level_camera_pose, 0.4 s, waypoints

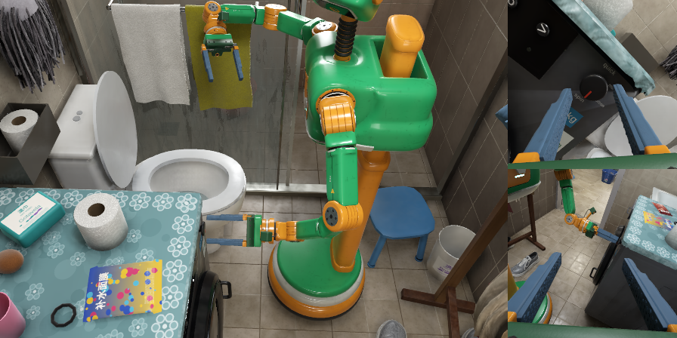R -82 742 1044, 21 41 -89, -94 -16 -30, 80. L -116 969 659, -100 1 4, 2 -76 65, 54. Camera 1751, 0 74 67, 100 0 0
R479685511521541411406484470080 L471742415400501504502424565054

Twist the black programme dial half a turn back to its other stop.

L467742415
